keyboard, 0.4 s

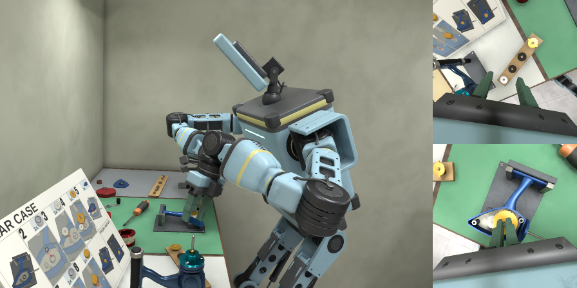R -54 478 1162, -24 95 -22, -66 1 76, 6. L -35 372 847, -27 96 -10, 61 25 75, 50. Base. Camera 540, 1 19 98, 100 -7 0

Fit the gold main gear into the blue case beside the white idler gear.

R> r7 x6
